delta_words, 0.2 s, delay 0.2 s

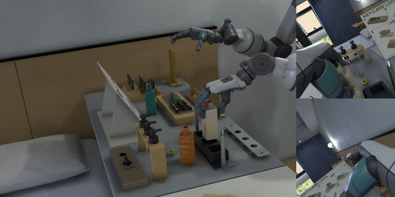R 141 432 1827, -64 24 -73, -76 -29 58, 119, tips 21 -14 152, 30 130 154, 6 130 155. L 169 576 1294, -35 94 4, 91 33 25, 44, tips 22 -25 153, 30 -89 154, 6 -89 154. Camera 737, -4 36 93, 99 10 0

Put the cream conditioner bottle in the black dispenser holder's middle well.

R right 1 tipaway 0 L left 5 down 5 away 5 close 15t502483497i500509498m500504499
